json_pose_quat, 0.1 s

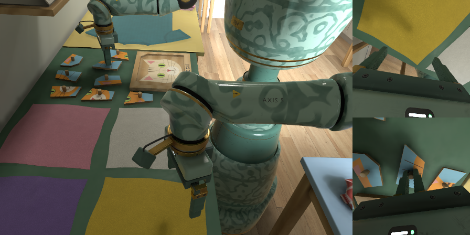R 482 -334 787, 1 -1 -100, 3 -100 1, 12. L 438 351 864, -1 0 -100, 0 -100 0, 110. Base. Camera 581 631 1307, -30 -70 -65, -94 35 5
{"right": {"position": [0.482, -0.334, 0.787], "rotation": [0.003, 1.000, 0.017, 0.003], "gripper": 0.012}, "left": {"position": [0.438, 0.351, 0.864], "rotation": [0.002, -1.000, 0.001, 0.003], "gripper": 0.110}, "base": [0.000, 0.000, 0.000]}

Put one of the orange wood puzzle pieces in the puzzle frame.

{"right": {"position": [0.467, -0.329, 0.796], "rotation": [0.003, 1.000, 0.018, 0.002], "gripper": 0.008}}
